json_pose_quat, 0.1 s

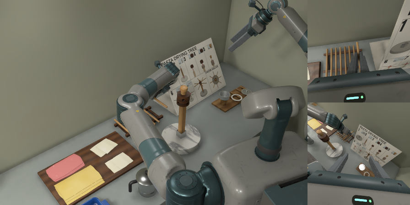R 733 -309 416, 37 49 -79, 80 -60 0, 85. L 854 46 124, 51 14 -85, 33 -94 4, 9. Base. Camera -448 525 1156, 74 -27 -61, -35 -94 -1
{"right": {"position": [0.733, -0.309, 0.416], "rotation": [0.146, -0.847, -0.421, -0.289], "gripper": 0.085}, "left": {"position": [0.854, 0.046, 0.124], "rotation": [0.025, -0.948, -0.166, -0.271], "gripper": 0.009}, "base": [0.000, 0.000, 0.000]}

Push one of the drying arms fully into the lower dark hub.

{"right": {"position": [0.734, -0.310, 0.415], "rotation": [0.145, -0.848, -0.421, -0.288]}, "left": {"position": [0.824, 0.025, 0.183], "rotation": [0.018, -0.947, -0.172, -0.270], "gripper": 0.000}}
